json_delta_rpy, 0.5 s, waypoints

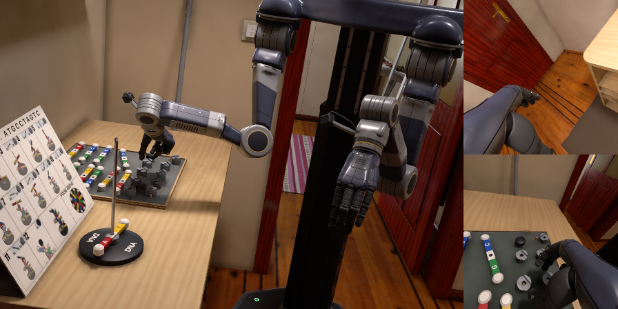R 218 -514 839, -6 -37 -93, -98 17 0, 39, tips 15 20 124, 24 74 125, 6 74 125, -10 40 66, -21 39 59. L 472 126 951, 0 0 -100, -100 0 0, 96, tips 15 12 123, 21 -106 124, 4 -106 125, -13 -107 122, -28 -104 102. Base. Camera 1460 254 1417, -87 -35 -35, -41 90 12

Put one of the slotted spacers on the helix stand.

{"right": {"position": {"x": -2.8, "y": -19.8, "z": -60.1}, "rotation": {"roll": 0.0, "pitch": 0.2, "yaw": 0.1}, "thumb": {"thumb_x": 0.1, "thumb_y": -0.3, "thumb_z": 0.0}, "index": {"index_x": 0.0, "index_y": 0.1, "index_z": 0.0}, "middle": {"middle_x": 0.0, "middle_y": -0.4, "middle_z": 0.0}, "ring": {"ring_x": -0.1, "ring_y": 0.7, "ring_z": -0.6}, "little": {"little_x": 0.0, "little_y": 0.0, "little_z": -0.3}}, "left": {"position": {"x": 0.2, "y": 0.0, "z": -0.2}}}
